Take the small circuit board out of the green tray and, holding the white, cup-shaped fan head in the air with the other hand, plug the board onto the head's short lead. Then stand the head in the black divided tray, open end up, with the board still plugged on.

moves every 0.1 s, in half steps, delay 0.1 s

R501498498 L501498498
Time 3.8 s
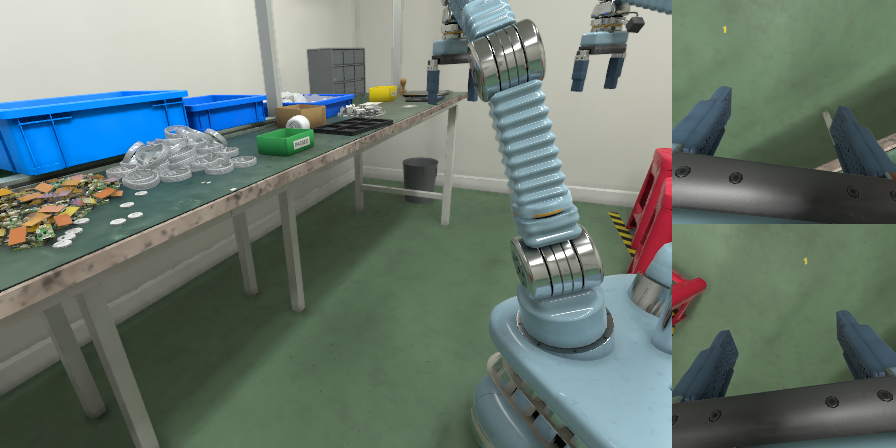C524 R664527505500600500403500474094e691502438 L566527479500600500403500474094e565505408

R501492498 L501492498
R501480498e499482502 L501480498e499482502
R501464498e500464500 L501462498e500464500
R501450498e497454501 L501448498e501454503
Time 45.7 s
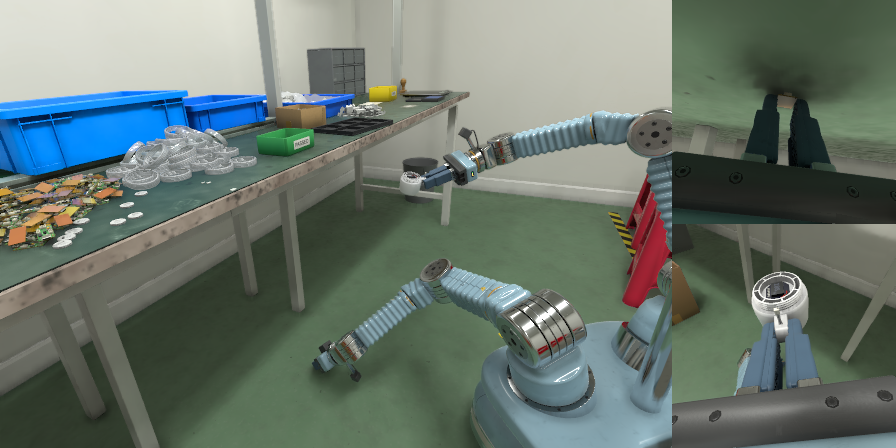C524 R554581492406532487479479595011e666543446 L472731484451573549429500430015e566645471

hold
hold
hold
L500494500497498497500
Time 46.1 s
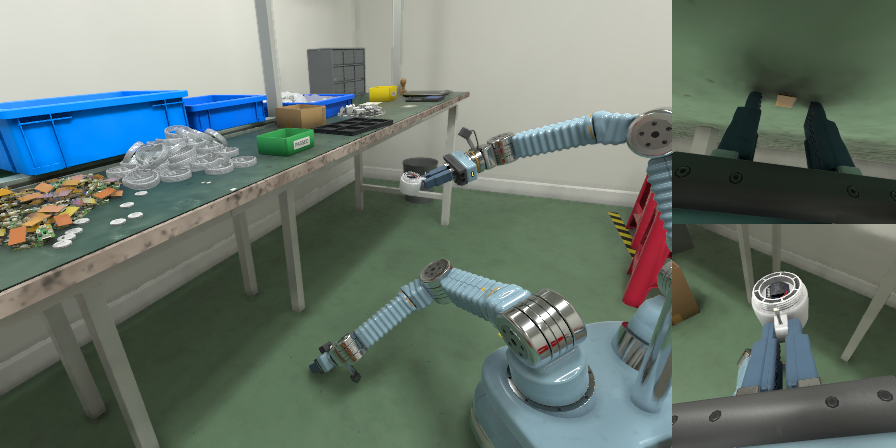C524 R554581492406532487479479595011e666543446 L472731484452573549429500430042e566645470

L500488500493498492500
L502480501486500487500
L502476501482502481500
L500478500478500477500
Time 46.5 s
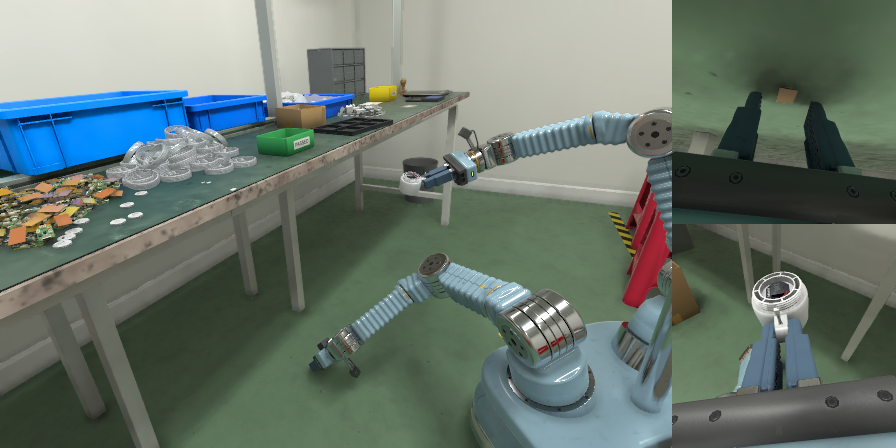C524 R554581492406532487479479595011e666543446 L472729484457579544429500430042e564641471

L501486498474500475500e471462496
L503490499474500475500
L502492496474500475500
L499490497474500475500
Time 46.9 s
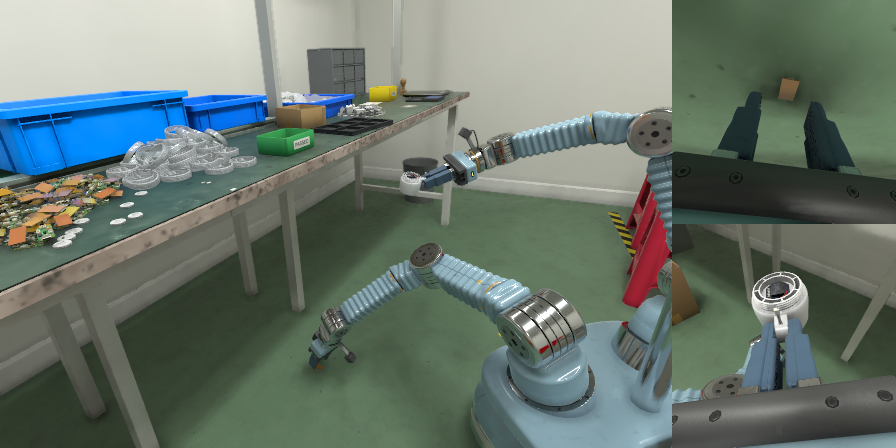C524 R554581492406532487479479595011e666543446 L472727484472592529429501429042e558633470

L502492496474500475500
L503490497474500475500
L503490497474500475500
L502492496477500479500
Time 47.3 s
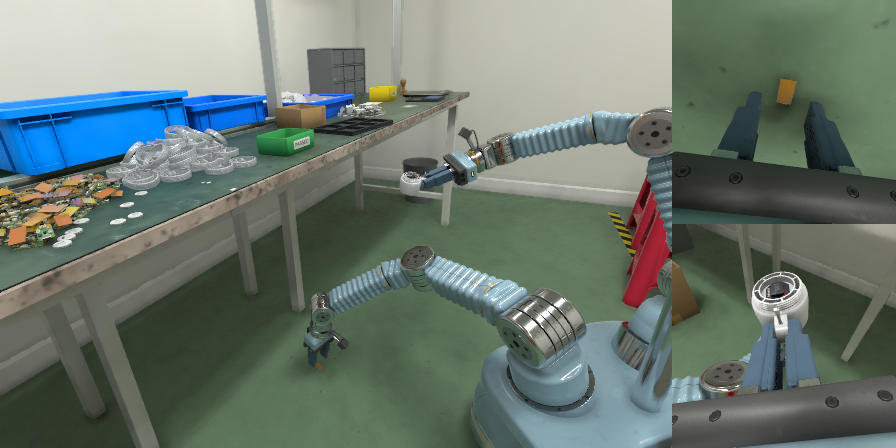C524 R554581492406532487479479595011e666543446 L472726483489599511429500429042e551632467

L502494496483500484500
L501494498492500490500
hold
hold
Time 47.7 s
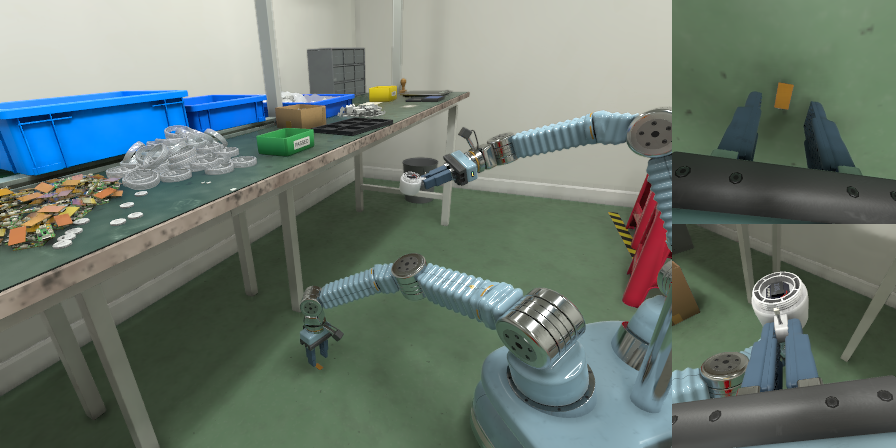C524 R554581492406532487479479595011e666543446 L472725483500600501429500429042e544636463

L500494500500500500500
hold
hold
L501510498499500502483
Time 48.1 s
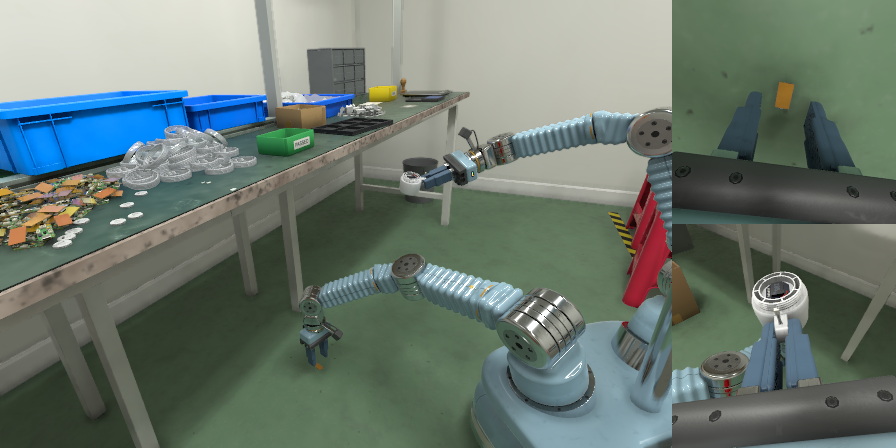C524 R554581492406532487479479595011e666543446 L472725483500600500429500429042e544636462

L501524498
L501534498
L502530501500500500500
L502518501
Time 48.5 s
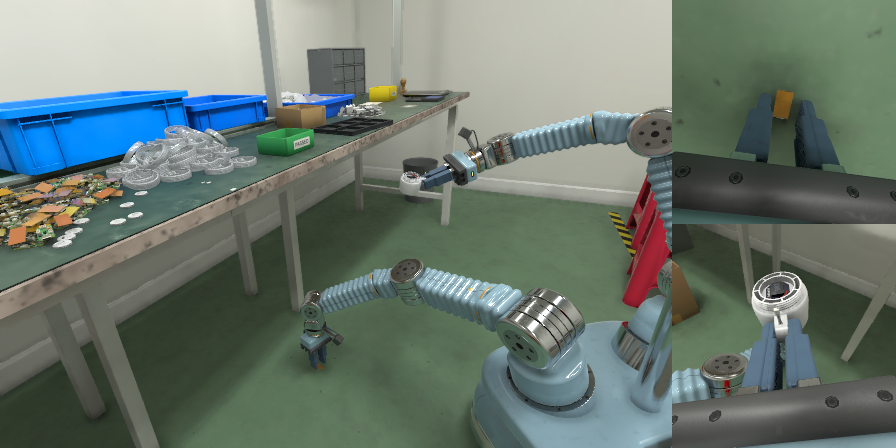C524 R554581492406532487479479595011e666543446 L472731483500600500429500429025e543639461

hold
L500496500
hold
L500496500
L500500500
L500506500
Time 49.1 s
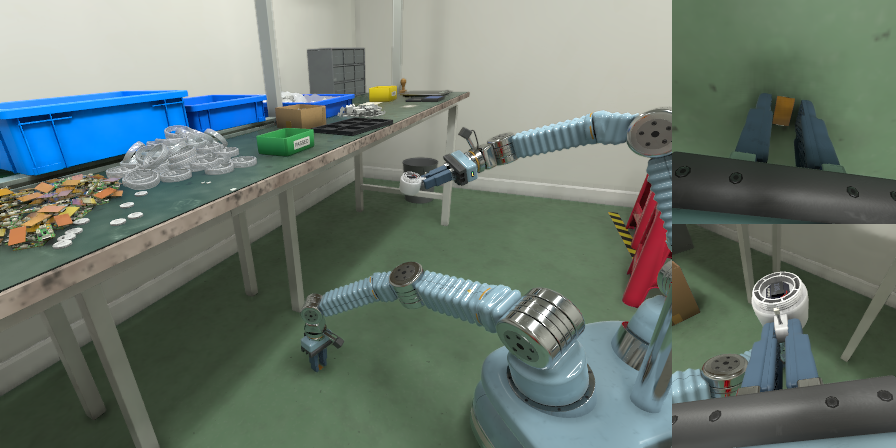C524 R554581492406532487479479595011e666543446 L473733483500600500429500429025e542641460

L502508501
hold
L500496500
hold
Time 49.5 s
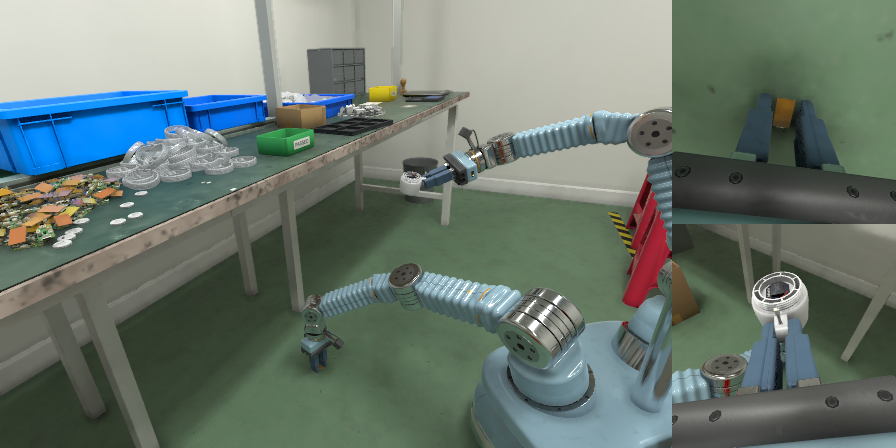C524 R554580492406532487479478595011e666543446 L473734483500600500429500429025e542642460

hold
hold
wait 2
L500496500500500500485
hold
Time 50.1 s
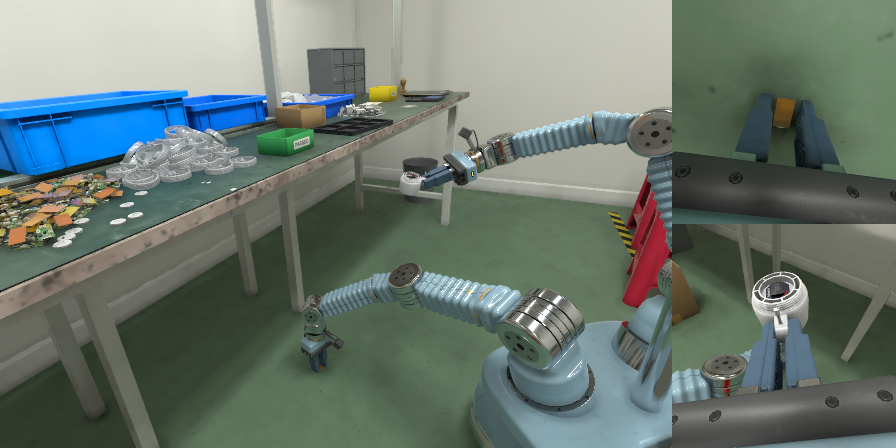C524 R554581492406532487479479595011e666543446 L473734483500600500429500429025e542642460

hold
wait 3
L500496500500500500490
hold
hold
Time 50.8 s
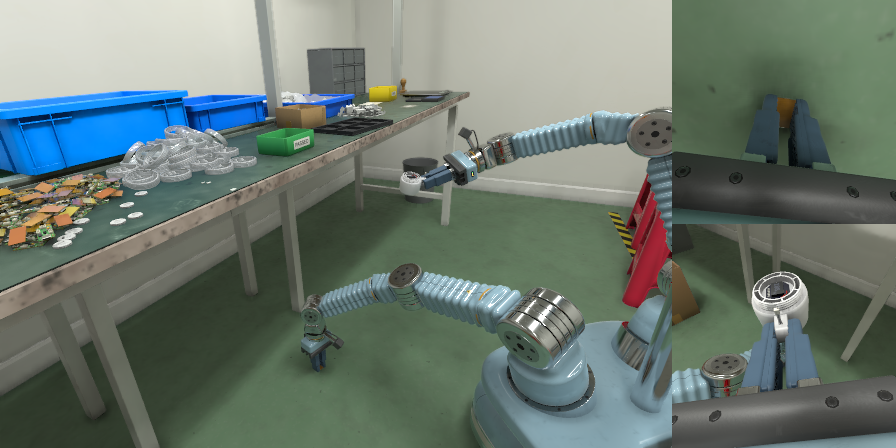C524 R554581492406532487479479595011e666543446 L473734483500600500429500429015e542642460

hold
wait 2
L501474498
L502452496
L507430479502506496500
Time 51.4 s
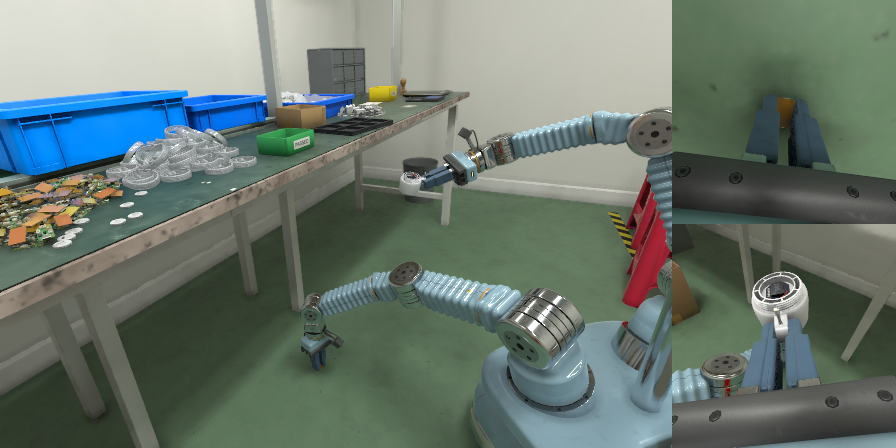C524 R554581492406532487479479595011e666543446 L472731483500600500429500429015e542641460

L513420456503512493500
L517416438505518489500
L520420426506522487500
L521422420505524485500
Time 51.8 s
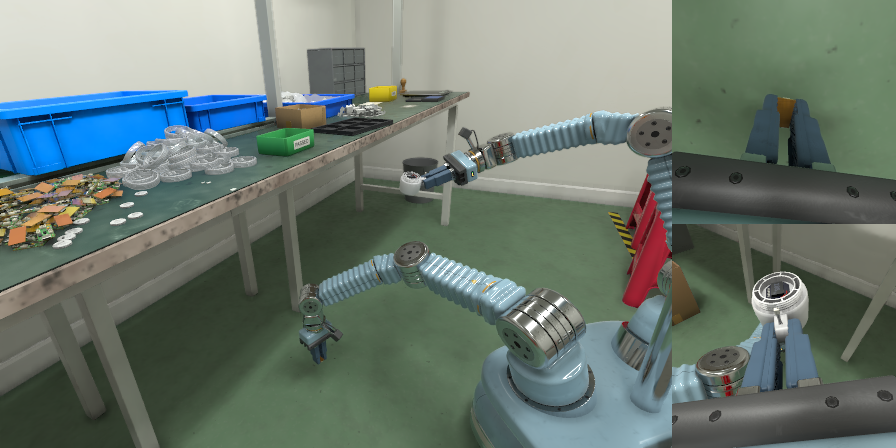C524 R554581492406532487479479595011e666543446 L475716473505600503423506437015e546628465

L524422419505524485500
L524422419504524486500e493446492
L522420418506524487500e488448488
L521420420506524487500e487452485
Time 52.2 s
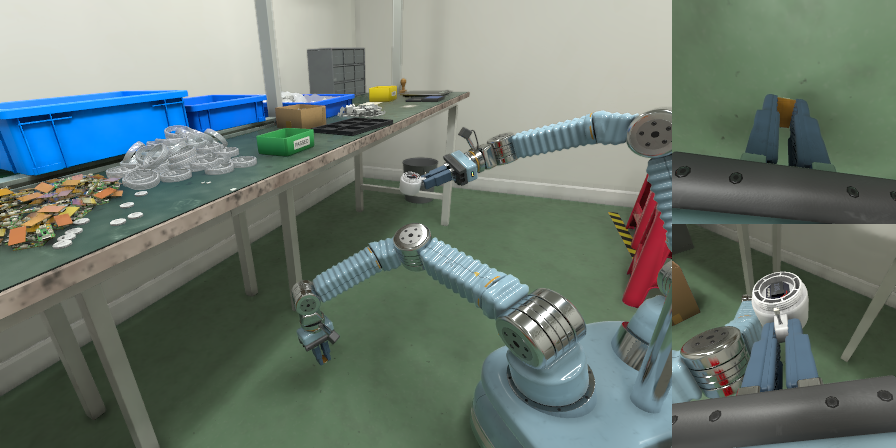C524 R554581492406532487479479595011e666543446 L480701457515599505414516451015e545614464

L522418422506524487500e484450482
L524416427505526489500e490448482
L523410429503526493500e497440481
L524408436503528497500e507436484
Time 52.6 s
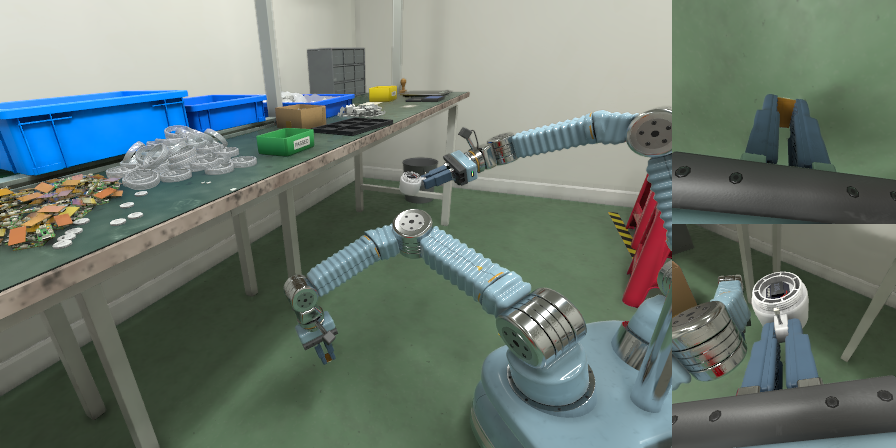C524 R554581492406532487479479595011e666543446 L485684441524597507409524467015e543603461

L525404441504528500500e516434485
L523400449505528504500e524434487
L525398454505528509500e532434488
L526394461504528511500
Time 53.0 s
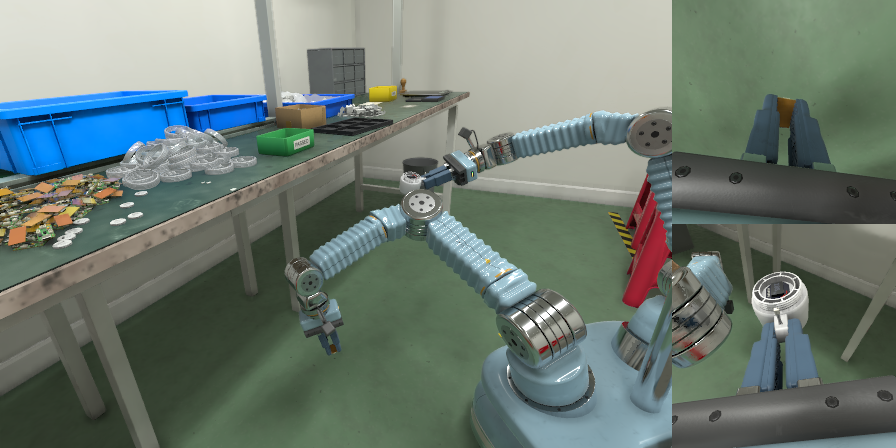C524 R554581492406532487479479595011e666543446 L490665430523597506404524486015e546589458

L526392468505528513500
L524392476505528518500
L526394481504528520500
L526392486504528521500
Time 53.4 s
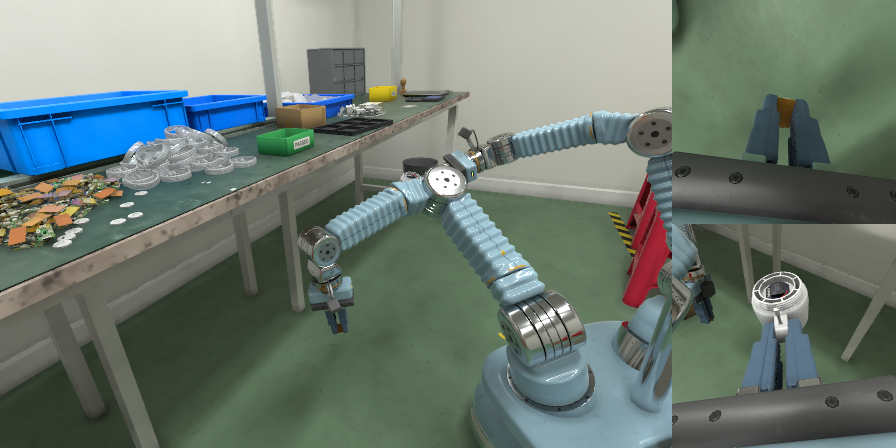C524 R554581492406532487479479595011e666543446 L495644424513599506401513507015e557574455

L524392485505528522500e567450482
L524392487506528520500
L525392487506528520500
L525392487506528520500
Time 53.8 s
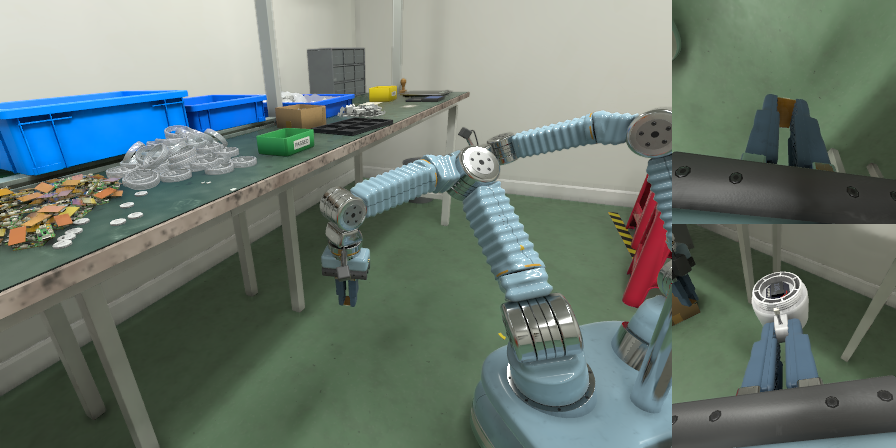C524 R554581492406532487479479595011e665543446 L500623422499600509404497527015e571563451

L523398488506526520500
L519416491505522518500
L514438493503516512500
L509464495
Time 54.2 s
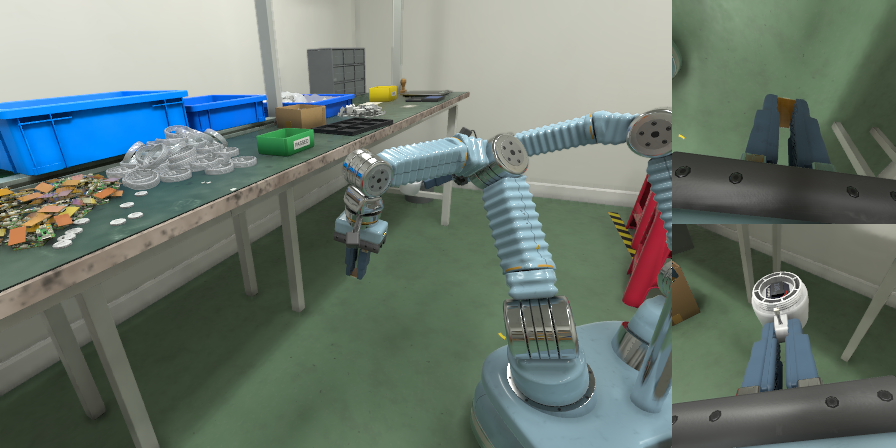C524 R554581492406532487479479595011e665543446 L505604420488598514411483542015e583555446

L503486499501502503500
hold
hold
L501496498
R503492499 L501490498
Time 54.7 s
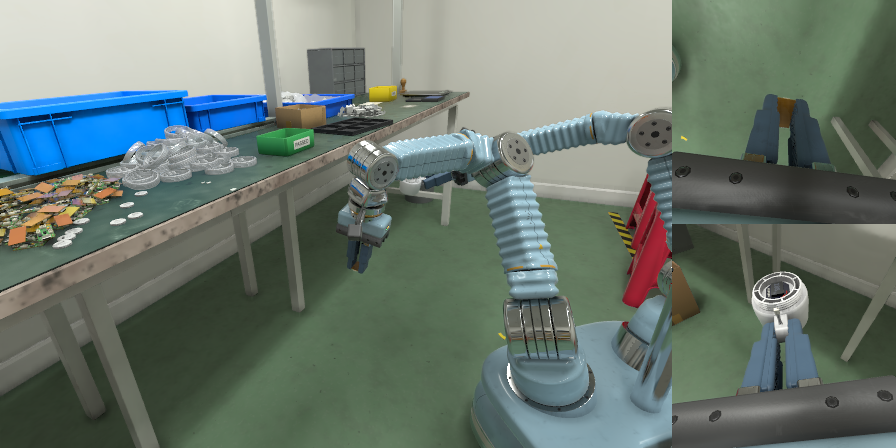C524 R554581492406532487479479595011e666543446 L505602419486598514412481544015e585554445

R503482499e499486502 L503482499e499486502
R501470498e497472501 L503472499e499474502
R501462498e497462501 L501462498e499462502
R500456500e499460502 L500454500e497460501
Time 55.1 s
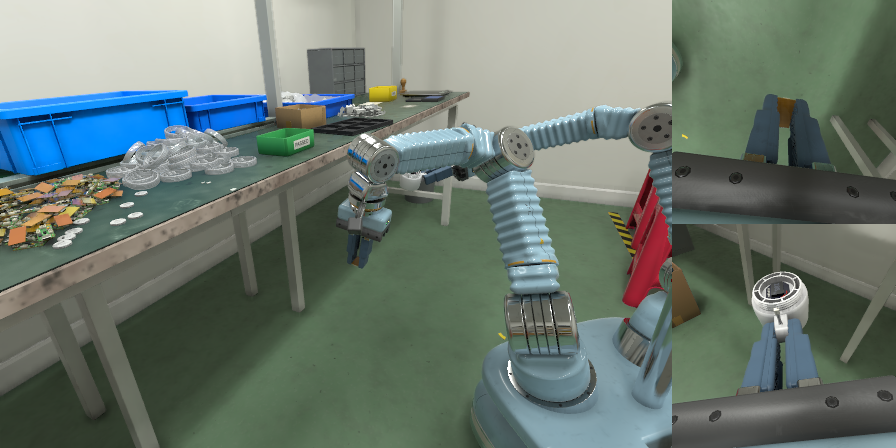C524 R554577492406532487479479595011e666541446 L505598419486598514412481544015e585551445

R502444501e500456500 L502444501e498456499
R503442499e500456500 L503442499e501454498
R501448498e500456500 L501448498e498456499
R501454498e499458502 L500454500e497458501
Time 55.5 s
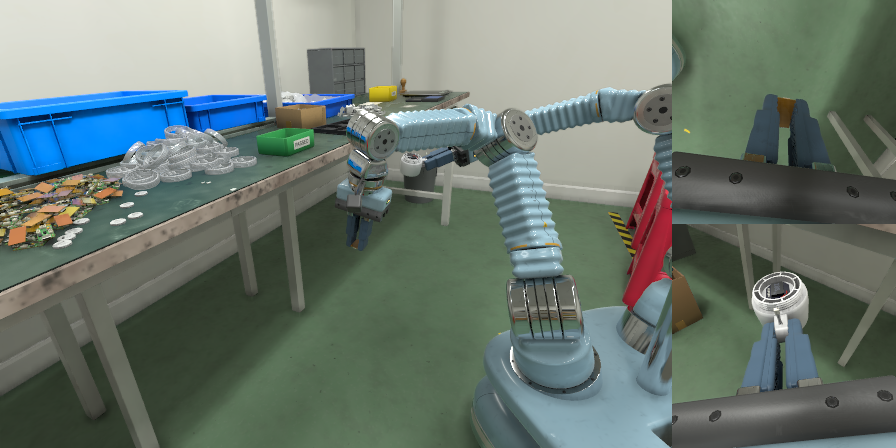C524 R554566492406532487479479595011e666532446 L505587419486598514412481544015e585542445

R502454501e499458502 L502454501e500458500
R503452499e500458500 L503452499e500458500
R503454499e497458501 L501456498e500458500
R501452498e497456501 L501454498e500456500
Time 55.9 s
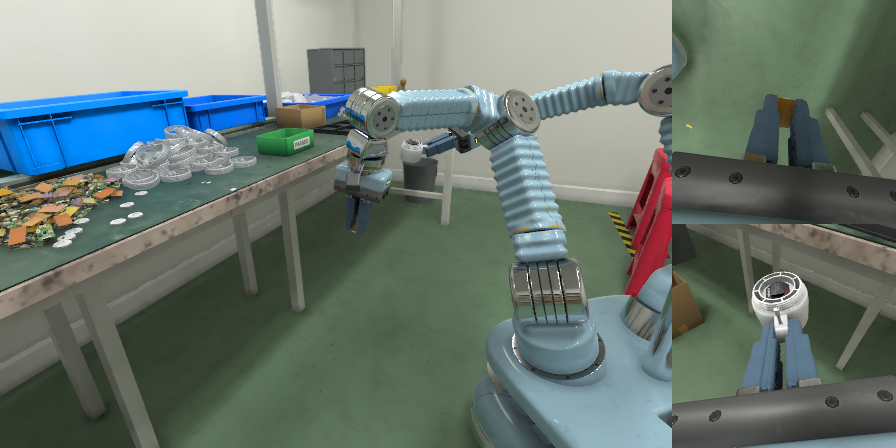C524 R554557492406532487479479595011e666523446 L505578419486598514412481544015e585534445

R503452499e499456502 L502452501e500456500
R503454499e499456502 L502452501e499458502
R503454499e499458502 L503454499e499458502
R500456500e497458501 L501456498e500458500
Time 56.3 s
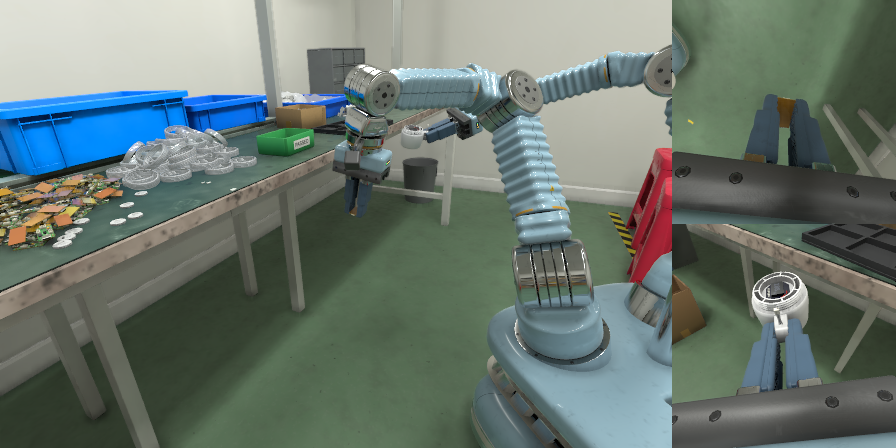C524 R554548492406532487479479595011e666514446 L505569419486598514412481544015e585525445

R501454498e499458502 L501454498e500458500
R501454498e499458502 L503454499e500458500
R503454499e499458502 L503454499e500458500
R503456499e497458501 L503458499e499458502
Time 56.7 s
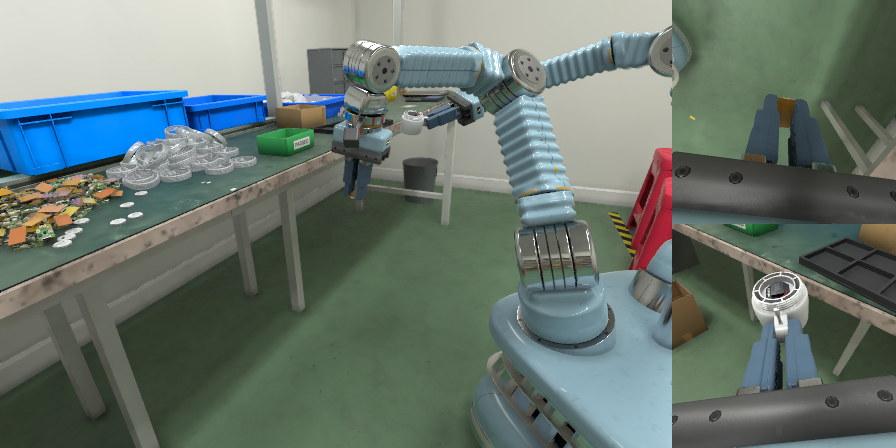C524 R554539492406532487479479595011e666505446 L505560419486598514412481544015e585516445

R503454499e499456502 L501454498e499456502
R503450499e499456502 L501450498e500454500
R503452499e499458502 L503452499e500456500
R501454498e497458501 L502454501e499458502
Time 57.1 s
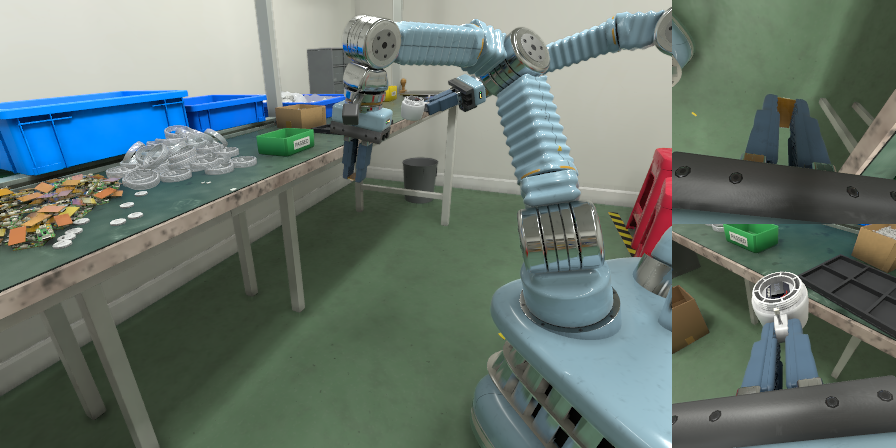C524 R554530493406532487479479595011e666496446 L505551419486598514412481544015e585506444

R501462498e497458503 L502462501e498460504
R503470499e497464503 L501470498e498464504
R503482499e498478504 L501482498e499478502
hold
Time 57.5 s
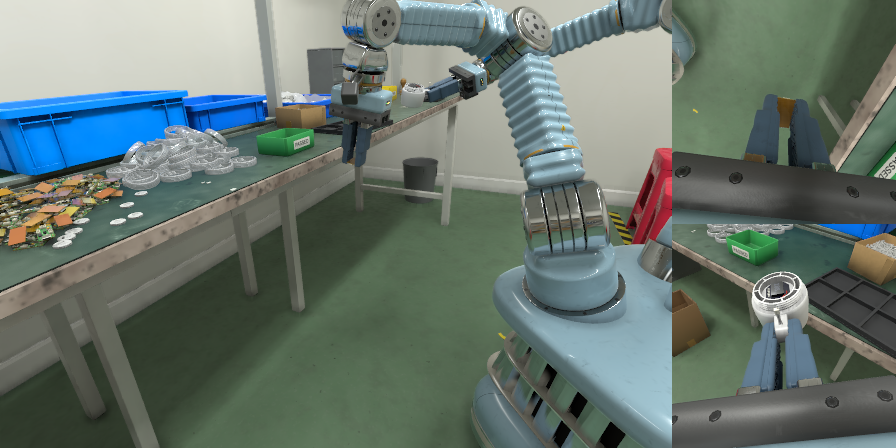C524 R554524492406532487479479595011e666487446 L505545419486598514412481544015e585498445

L503494499
hold
hold
hold
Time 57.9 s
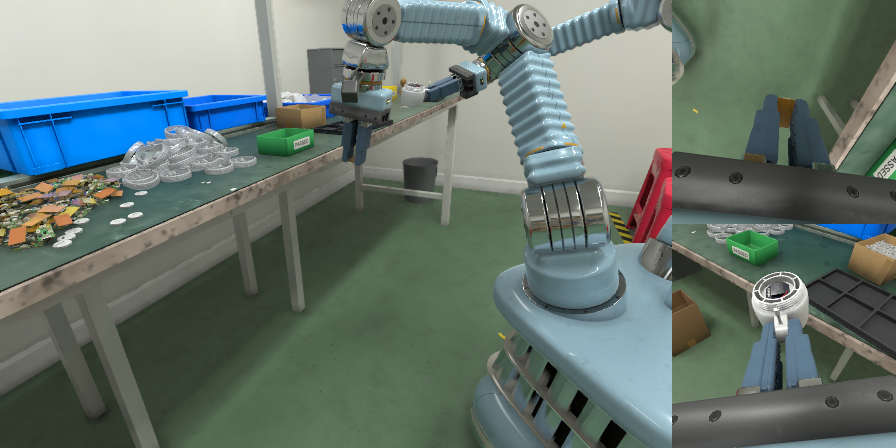C524 R554524492406532487479479595011e666486446 L505544419486598514412481544015e585497445

R487496499 L503482517500506500500
R472496498 L505468537499514502500
R452498498 L506452560498524504500
R438498501 L507438576498530504500
